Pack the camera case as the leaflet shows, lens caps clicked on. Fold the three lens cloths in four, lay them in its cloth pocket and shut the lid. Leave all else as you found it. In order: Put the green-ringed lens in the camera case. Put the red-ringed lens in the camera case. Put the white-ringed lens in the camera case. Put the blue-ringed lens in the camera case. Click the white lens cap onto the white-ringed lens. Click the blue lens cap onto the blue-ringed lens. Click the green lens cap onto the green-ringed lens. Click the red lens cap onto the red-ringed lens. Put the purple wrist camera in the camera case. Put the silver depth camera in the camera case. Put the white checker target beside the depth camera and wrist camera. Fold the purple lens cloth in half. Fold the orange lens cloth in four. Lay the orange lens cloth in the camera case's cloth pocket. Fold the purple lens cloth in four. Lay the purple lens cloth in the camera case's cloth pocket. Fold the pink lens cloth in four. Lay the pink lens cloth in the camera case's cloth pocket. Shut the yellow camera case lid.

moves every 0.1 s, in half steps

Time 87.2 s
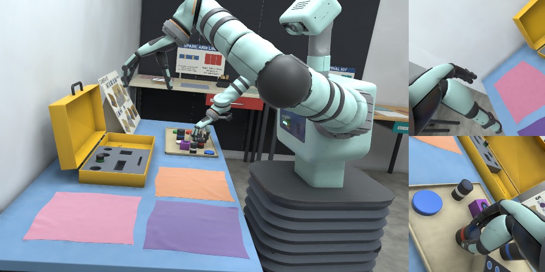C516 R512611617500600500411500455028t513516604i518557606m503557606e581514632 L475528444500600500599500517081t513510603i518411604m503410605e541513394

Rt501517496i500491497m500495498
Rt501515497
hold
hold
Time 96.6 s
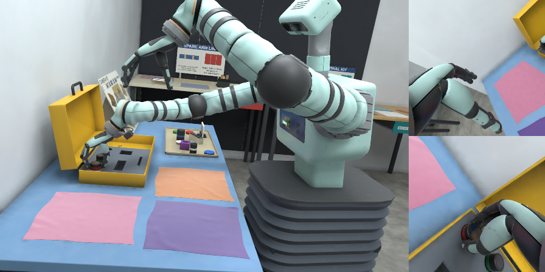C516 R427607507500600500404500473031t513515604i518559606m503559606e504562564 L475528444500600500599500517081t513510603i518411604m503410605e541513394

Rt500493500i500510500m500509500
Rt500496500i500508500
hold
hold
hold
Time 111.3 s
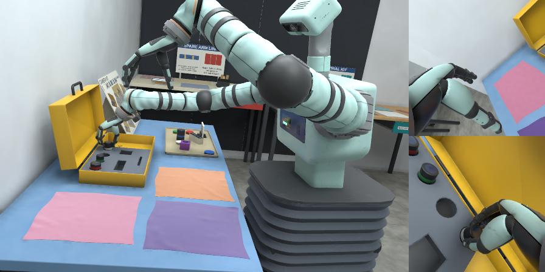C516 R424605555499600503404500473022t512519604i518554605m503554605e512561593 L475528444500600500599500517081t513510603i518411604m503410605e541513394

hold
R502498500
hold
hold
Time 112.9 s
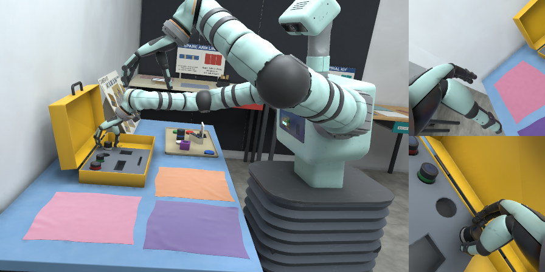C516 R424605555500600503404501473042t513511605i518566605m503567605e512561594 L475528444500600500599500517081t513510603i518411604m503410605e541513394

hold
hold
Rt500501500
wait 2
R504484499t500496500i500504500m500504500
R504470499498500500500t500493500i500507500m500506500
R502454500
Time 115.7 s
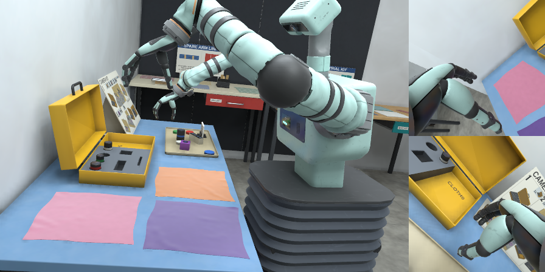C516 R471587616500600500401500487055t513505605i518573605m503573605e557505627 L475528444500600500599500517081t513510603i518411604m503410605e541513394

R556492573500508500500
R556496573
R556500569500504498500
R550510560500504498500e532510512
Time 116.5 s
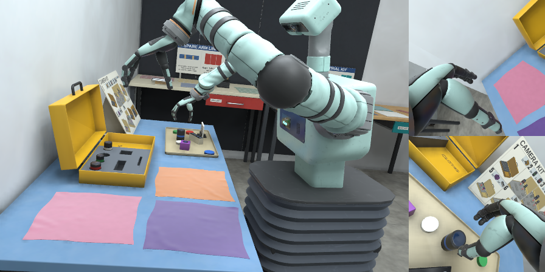C516 R489595639500600499400500493055t513505605i518573605m503573605e568506629 L475528444500600500599500517081t513510603i518411604m503410605e541513394

R504530499502500500500e489518506
R504514499e493512505
hold
R502496498
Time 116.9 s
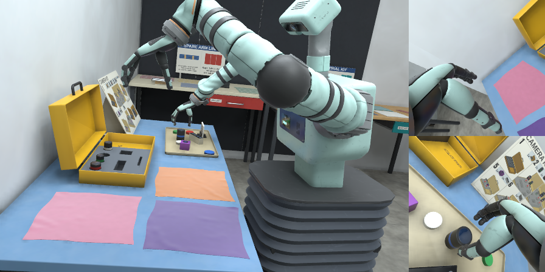C516 R489599639500600500400500493055t513505605i518573605m503573605e567508630 L475528444500600500599500517081t513510603i518411604m503410605e541513394

hold
hold
hold
hold
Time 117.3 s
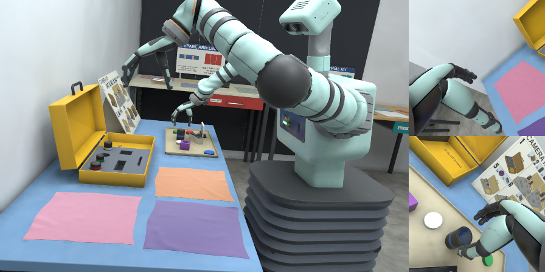C516 R489599639500600500400500494055t513505605i518573605m503573605e567508630 L475528444500600500599500517081t513510603i518411604m503410605e541513394

R502502498
R502508498
R500516500
R500522500500498500500
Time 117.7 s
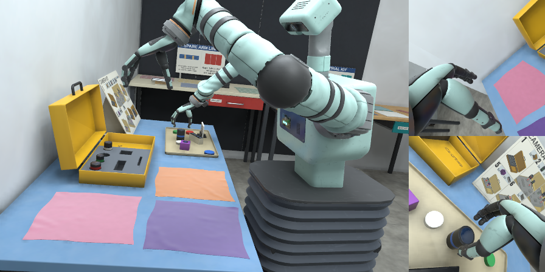C516 R488602639500600500400500494055t513505605i518573605m503573605e565510631 L475528444500600500599500517081t513510603i518411604m503410605e541513394

R500522500
R500522500
R502518500
R502512498
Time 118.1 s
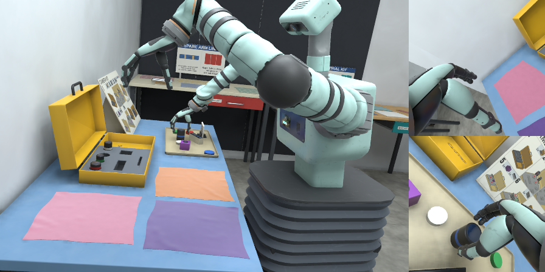C516 R488607639500600500400500493055t513505605i518573605m503573605e563513631 L475528444500600500599500517081t513510603i518411604m503410605e541513394

hold
R502498500
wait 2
Rt500503500i500497500m501497500
Rt500505500i500495500m501495500
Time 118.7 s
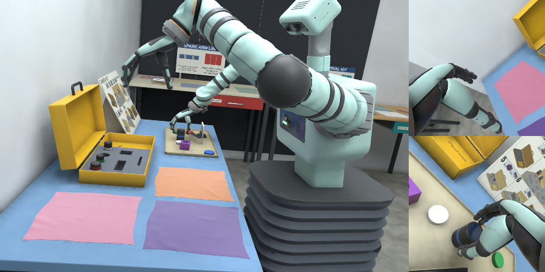C516 R488608639500600500400500493054t513506605i518573605m503572605e562513631 L475528444500600500599500517081t513510603i518411604m503410605e541513394

Ri500495500m500495500
Rt500504500i500495500m500495500
Rt500504500i500495500m500495500
Rt500504500i500495500m500495500
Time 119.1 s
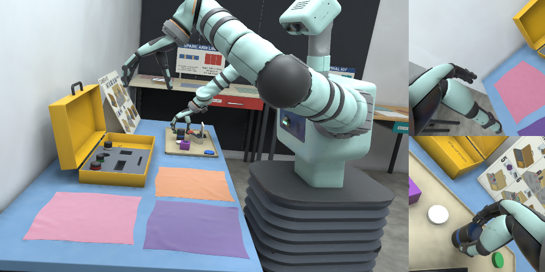C516 R488608639500600500400500493042t513511605i518566605m504566605e562513631 L475528444500600500599500517081t513510603i518411604m503410605e541513394

Rt500504500i500495500m500495500
Rt500504500i500495500m500495500
Rt500501500i500495500m500495500
Rt500499500i500495500m500499500
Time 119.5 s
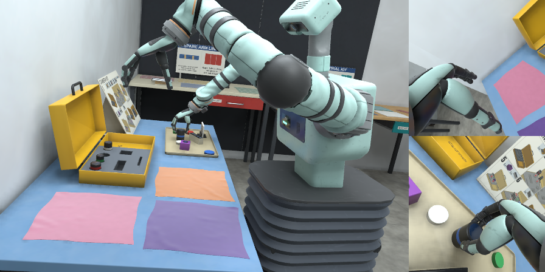C516 R488608639500600500400500493034t513514605i518561606m504560606e562513631 L475528444500600500599500517081t513510603i518411604m503410605e541513394

Rt500505499i500497499m500499499
Rt501515497i499494498m500497498
Rt501522495i499490497m500494498
Rt501521495i499488497m500493498
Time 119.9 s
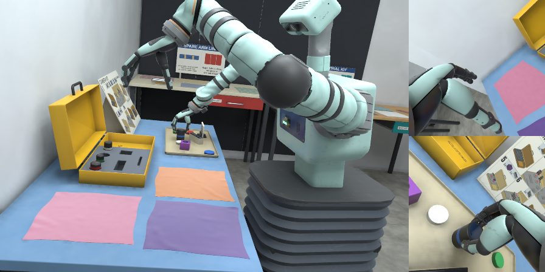C516 R488608639500600500400500493031t513516604i517559605m503560605e562513631 L475528444500600500599500517081t513510603i518411604m503410605e541513394

Rt501521495i500487497m500492498
hold
hold
hold
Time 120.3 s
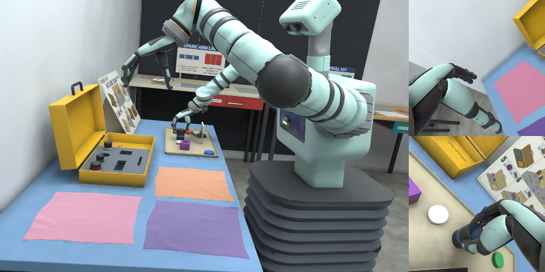C516 R488608639500600500400500493031t513516604i518559605m503560605e562513631 L475528444500600500599500517081t513510603i518411604m503410605e541513394

R504484499
R504470499
R502456498
R502442498
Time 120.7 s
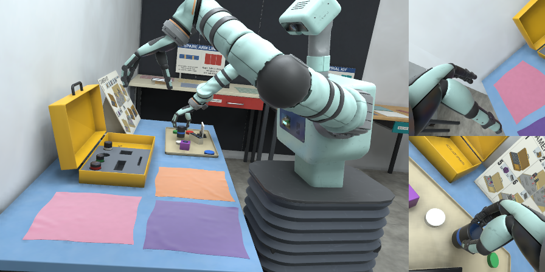C516 R488603639500600500400500493031t513516604i518559605m503560605e565510631 L475528444500600500599500517081t513510603i518411604m503410605e541513394

R502426498
R501418496
R496426487
R488438475
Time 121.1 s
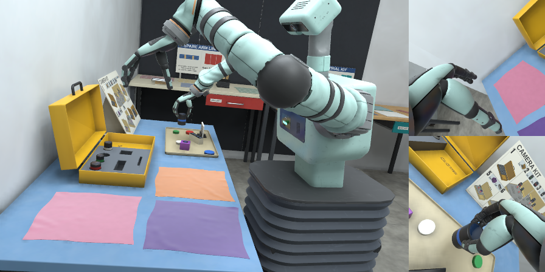C516 R488589639500600500400500493031t512516604i518559605m503560605e571503629 L475528444500600500599500517081t513510603i518411604m503410605e541513394

R477458459500498500500
R469476446500496500500
R463486436500494502500
R460492430
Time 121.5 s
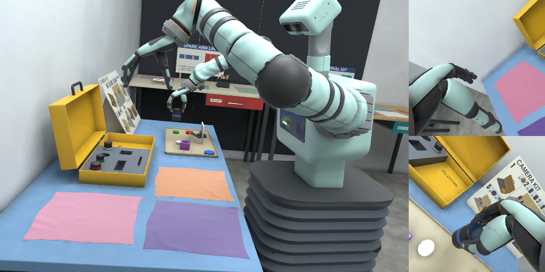C516 R482582629500600500400500491031t512516604i518559605m503560605e567502628 L475528444500600500599500517081t513510603i518411604m503410605e541513394

R459496425500496500500
R459496425498496500500
R458494427498496502500
R458494427500496502500
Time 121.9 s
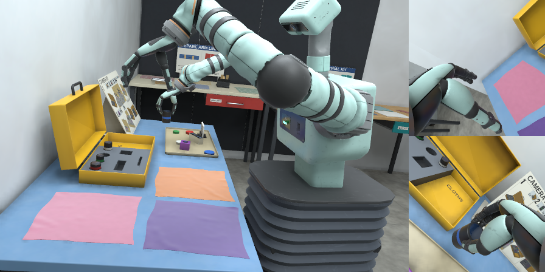C516 R470581611500600500401500487031t512516604i518559605m503560605e560509629 L475528444500600500599500517081t513510603i518411604m503410605e541513394

R461496426500496502500t503521495
R461496426500496502500
R458494427500496500500
R458494427500496500500
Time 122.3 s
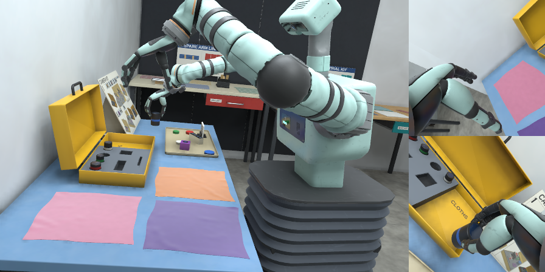C516 R460581595501600500401501484031t513516604i518559605m503560605e549521630 L475528444500600500599500517081t513510603i518411604m503410605e541513394

R459496425500496502500
R461496426500496502500
R460496428500496502500
R458496427500496502500
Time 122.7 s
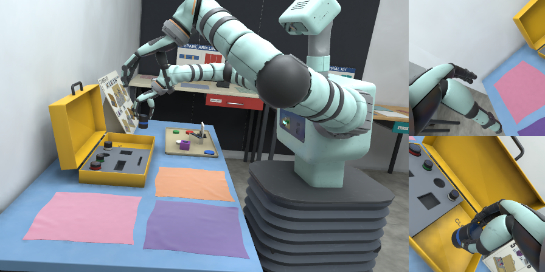C516 R450581579500600500402500481031t514516604i518559605m503559605e535533624 L475528444500600500599500517081t513510603i518411604m503410605e541513394

R459494425500496500500
R461494426502494500500
R460496428
R458496427500496502500
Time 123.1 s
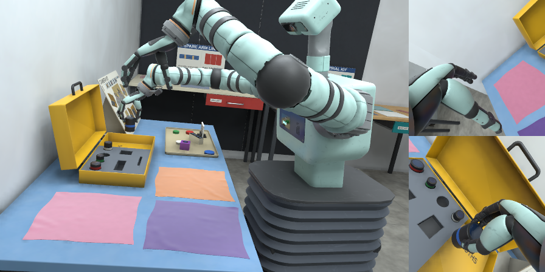C516 R440581563501600500403501478031t514516604i518559605m503559605e522539614 L474528444500600500599500517081t513510603i518411604m503410605e541513394

R458496427500496502500
R460496428500496502500
R462498430500496502500
R463504434500496502500
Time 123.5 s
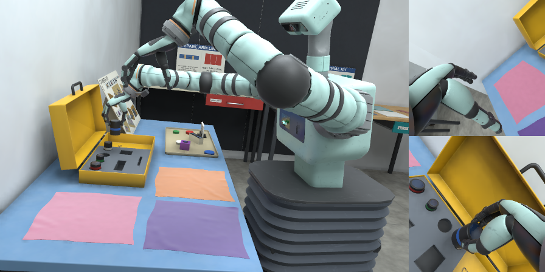C516 R431581549501600500403501475031t514516604i518559605m503559605e511543599 L475528444500600500599500517081t513510603i518411604m503410605e541513394

R473520448500496502500
R482536466
R493546484t500521495
R500550498
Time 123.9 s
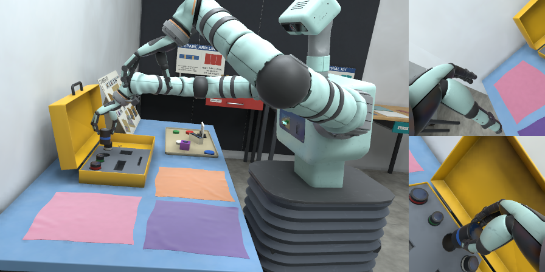C516 R425589539501600500404501473031t513516604i518559605m503559605e507547590 L475528444500600500599500517081t513510603i518411604m503410605e541513394

R502542502
R502528502
R504514501
hold
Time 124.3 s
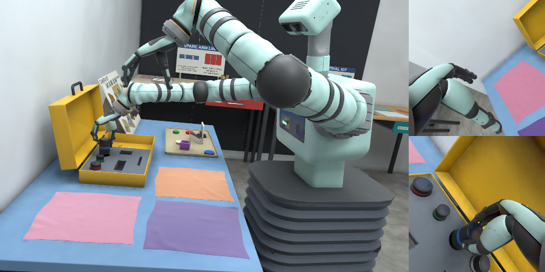C516 R425597539500600500404500473031t513516604i518559605m503560605e507551590 L475528444500600500599500517081t513510603i518411604m503410605e541513394

hold
hold
R502496500
R502498500
R504502501500500502500
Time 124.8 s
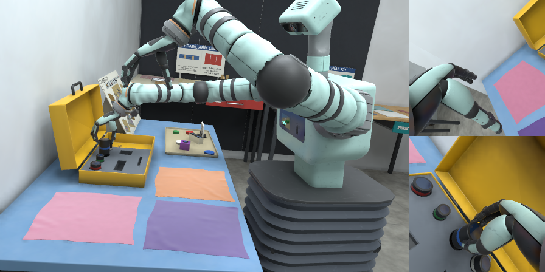C516 R425597539500600500404500473031t512516604i518559605m503560605e507551590 L475528444500600500599500517081t513510603i518411604m503410605e541513394

R504504501
R502504500500500502500
R502506500
R504508501
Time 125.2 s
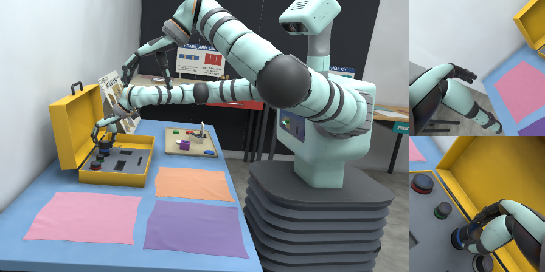C516 R425599539499600500404499473031t512516604i518559605m503560605e508553590 L475528444500600500599500517081t513510603i518411604m503410605e541513394

R504506501
R502506498
R502506498t502521495i499487496
R502506500
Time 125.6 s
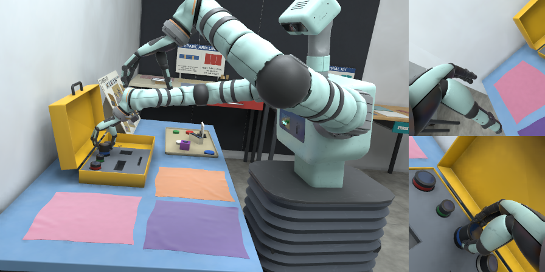C516 R425602539499600500404499473031t513516604i518559605m503560605e508554589 L475528444500600500599500517081t513510603i518411604m503410605e541513394

R502506500
R504506501
R504504501
R502504500
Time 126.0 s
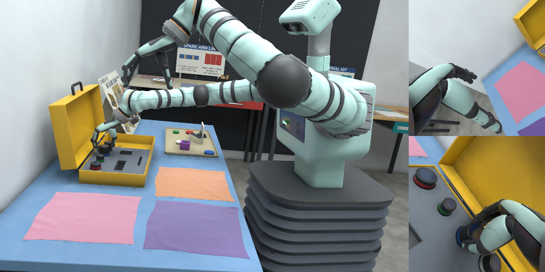C516 R425603539499600500404499473031t513516604i518559605m503560605e508555589 L475528444500600500599500517081t513510603i518411604m503410605e541513394

R502506500
R502496500
hold
hold
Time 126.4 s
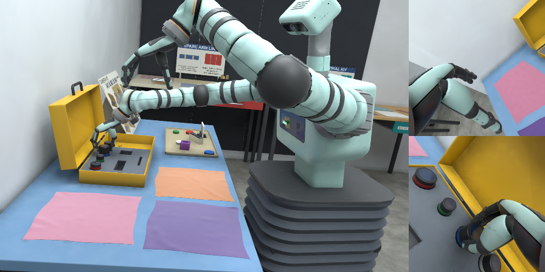C516 R425603539499600500404499473031t513516604i518559605m503559605e508555589 L474528444500600500599500517081t513510603i518411604m503410605e541513394

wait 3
Rt502519496i499489497m501493498
R504498501t501509499i500495499m500497499
Rt500499500i501500500m499500500
Rt500499500i500501500m500501500
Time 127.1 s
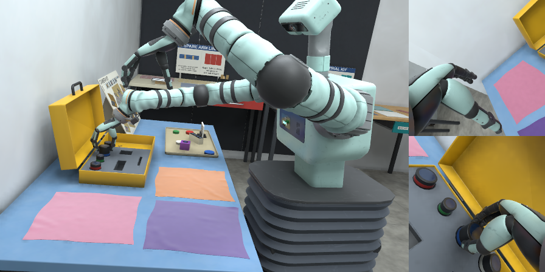C516 R425603539499600500404499473032t513515605i518559605m503560605e508555589 L475528444500600500599500517081t513510603i518411604m503410605e541513394

Rt500499500i500502500m500502500
Rt500498500i500502500m500502500
Rt500496500i500504500m500504500
Rt500492500i500509500m500509500
Rt500495500
